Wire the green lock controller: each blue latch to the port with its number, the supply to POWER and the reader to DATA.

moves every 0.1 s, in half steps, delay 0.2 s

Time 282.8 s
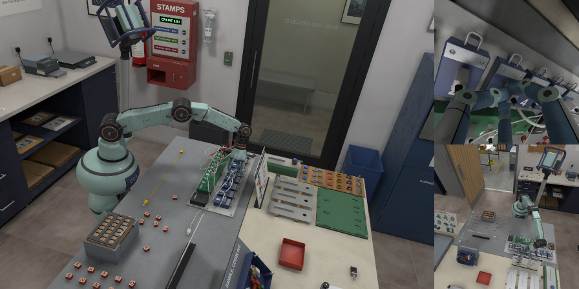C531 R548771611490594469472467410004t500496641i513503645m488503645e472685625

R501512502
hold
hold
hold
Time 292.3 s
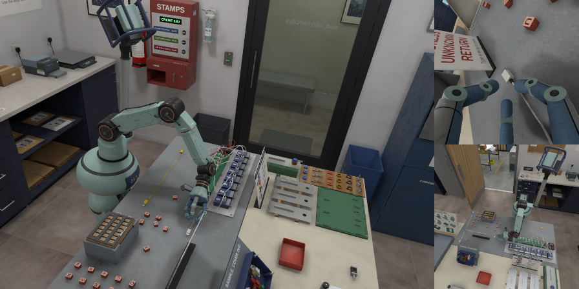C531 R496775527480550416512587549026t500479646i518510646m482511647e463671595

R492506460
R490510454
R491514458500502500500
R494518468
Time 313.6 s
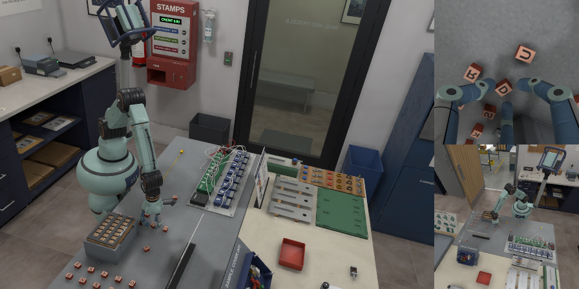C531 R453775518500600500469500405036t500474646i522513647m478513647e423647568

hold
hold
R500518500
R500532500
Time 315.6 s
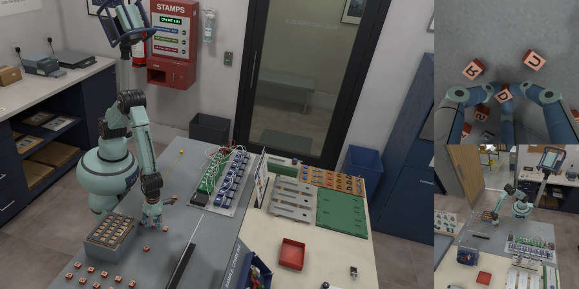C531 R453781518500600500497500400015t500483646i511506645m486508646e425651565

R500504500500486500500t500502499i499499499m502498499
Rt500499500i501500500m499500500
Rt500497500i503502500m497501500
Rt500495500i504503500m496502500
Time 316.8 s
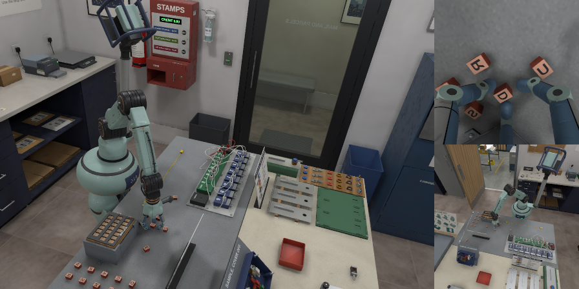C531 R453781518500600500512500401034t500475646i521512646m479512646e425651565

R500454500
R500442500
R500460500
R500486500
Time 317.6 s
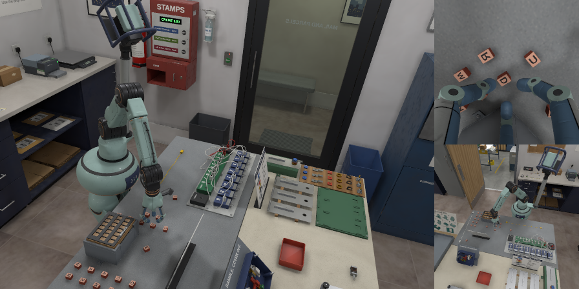C531 R453770518500600500512500401034t500475647i522512647m479512646e422645570

R491436492508488509500t500502499i498499499m501499500
R483414483516476516500t500505498i494497498m505497498
R471402472522464523500t500500501i500500501m500500501
R461406462526456528500t500504499i495497498m505497498
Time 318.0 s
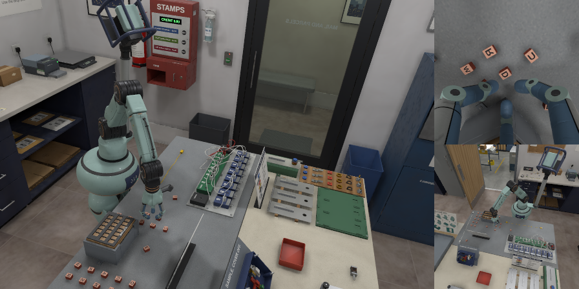C531 R452762517497600502516503401026t500479646i518510645m482510645e420643572

R446430451528454531500t500497501i503501501m497502501
R434456443530452533500t500502499i497498499m503498499
R430480438528452534500t500498501i503502502m498502502
R430496438528452534500
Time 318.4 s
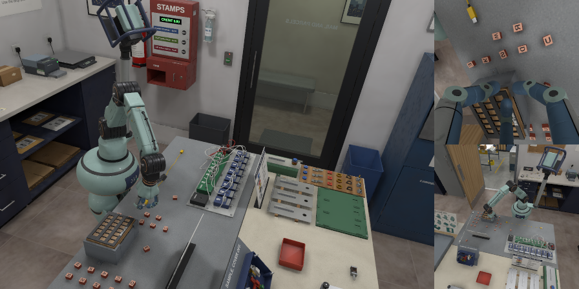C531 R441742508472595517545529415023t500480645i516509645m483510645e420648565

R429502439529452535500
R426504439528452534500
R425506438528452534500m499500500
R422506435528452534500
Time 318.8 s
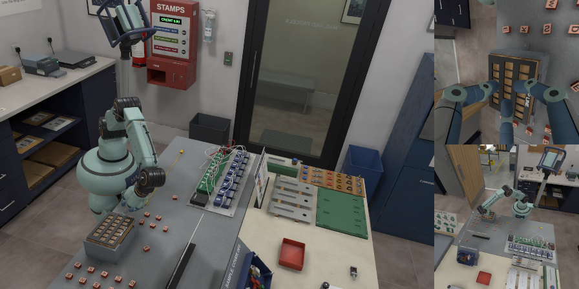C531 R425740496444580521560557444025t500479646i518510646m482511646e423661553

R418504433527452532500
R415502432527456530500
R426496439520464525500
R439492449514472517500
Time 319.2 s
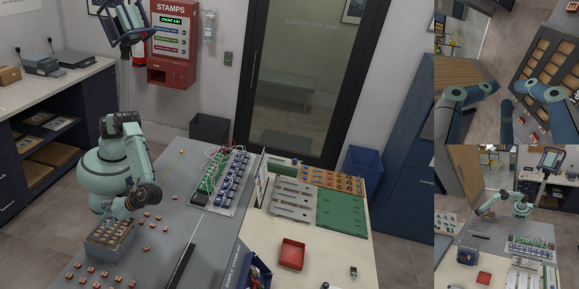C531 R409740483424563514559577475026t500479646i518510646m482511646e423669548

R456492466509482511500
R473496480504490507500
R490498491501494504500
hold
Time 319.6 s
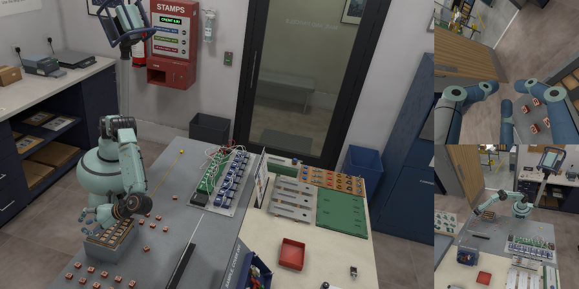C531 R395738472414551505551586497026t500479646i518510646m482511646e419673543

R500500500
hold
hold
B500497500
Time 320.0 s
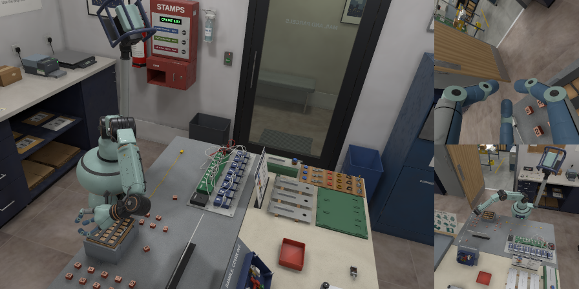C531 R394737471413550503550587498026t500479646i518511646m482511646e419673543

B500491500
B500485500
B500480500
B500475500
B500471500
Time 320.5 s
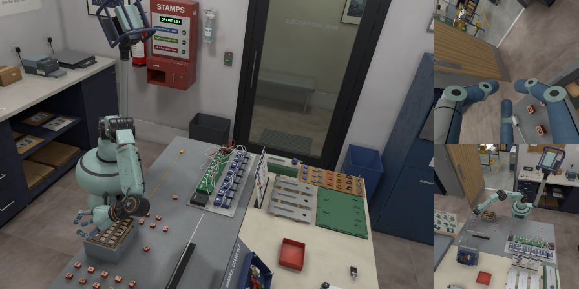C531 R393737467413550503550587498026t500479646i518511646m482511646e418672538

B499468500
B499466500
B500465500
B500464499
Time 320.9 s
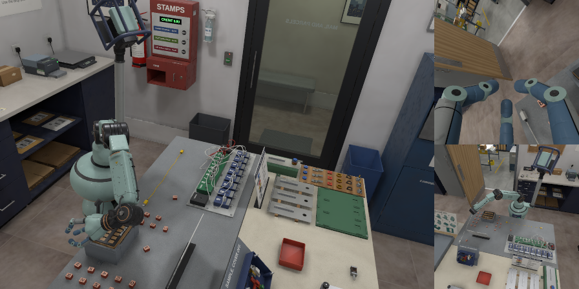C531 R389738454413550503550587498026t500479646i518510646m482511646e414672525

B500466499
B500468500
B500471500
B500476500
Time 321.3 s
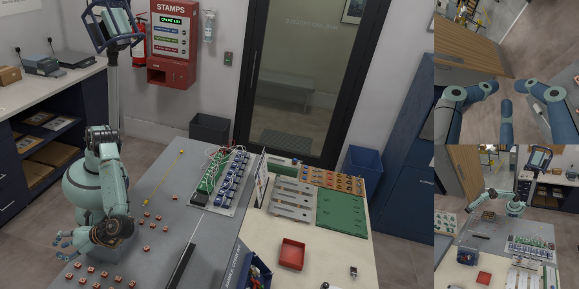C531 R385738440413550504550587498026t500479646i518511646m482511646e410672511

B500481500
B500486500
B500491500
hold
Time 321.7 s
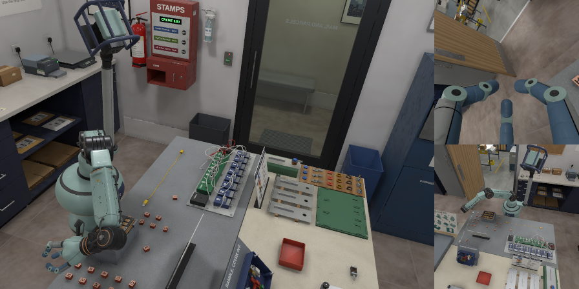C531 R382738430413550504550587498026t500479646i518510646m482511646e407673502

hold
hold
hold
hold
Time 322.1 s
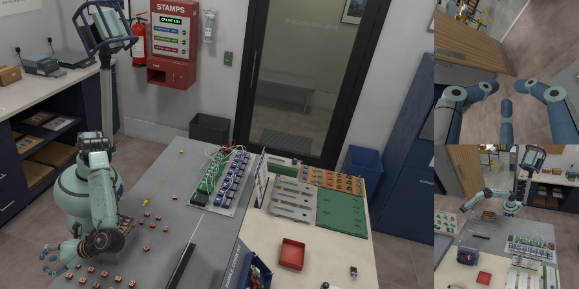C531 R382737429413550503550587498026t500479646i518510646m482511646e407673501

hold
hold
R503486500
R506480498
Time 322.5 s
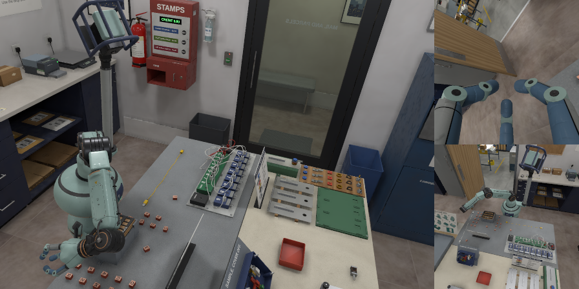C531 R382738429413550503550587498026t500479646i518510646m482511646e407672501

R522512495
R539556491
R548586489
R545598489
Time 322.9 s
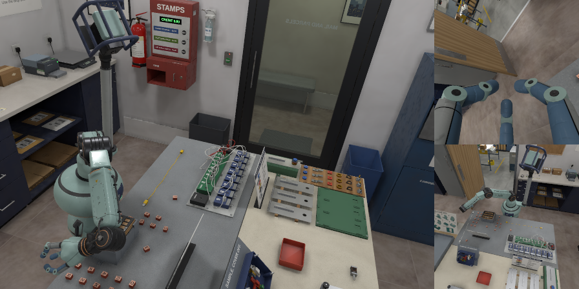C531 R385738428414550503550586498026t500479646i518510646m482511646e409677500

R536604491500500500500
R526602491
R512590493
R497574497
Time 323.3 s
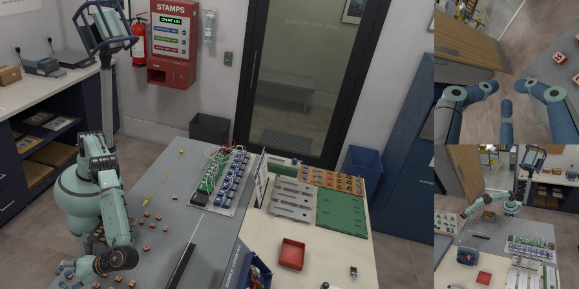C531 R394760426413550504550587498026t500479646i518511646m482511646e414698495

R492552499
R492530499
R494514499
hold
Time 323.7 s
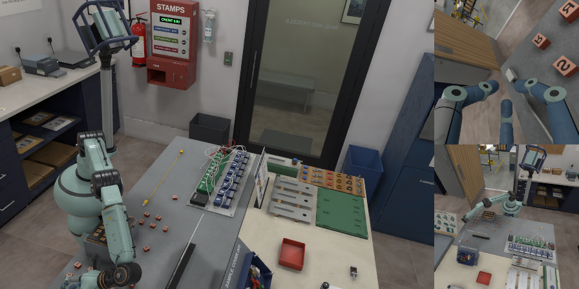C531 R394774425413550504550587498026t500479646i518511646m482511646e414707494

hold
hold
R482502500500510500500
R463504499500520500500
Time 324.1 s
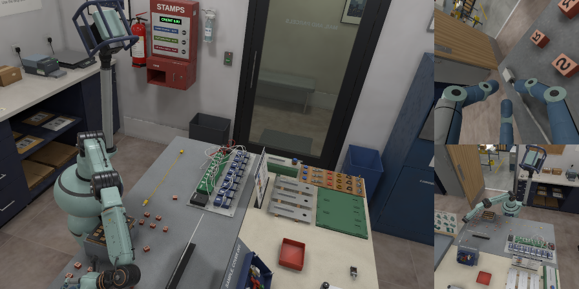C531 R393775425413550504550587498026t500479646i518511646m482511646e414707494

R456510500500520500500
R460514502500514500500
R471516503
R480518501t500505500i495497500m505497500
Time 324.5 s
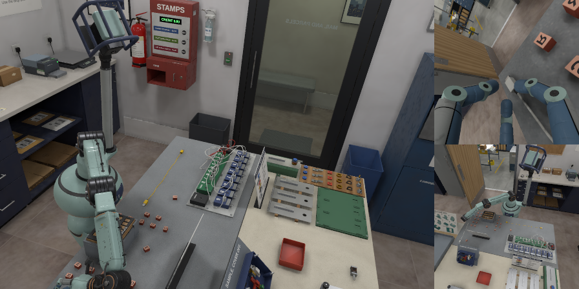C531 R385777425415550515549587491026t500479646i518511646m482511646e409713491

R490518501t500502500i497498499m503498499
R497516500t500509496i487493494m513493494
R500512500t500504500i496498500m504498500
R500508500i502502501m498502501
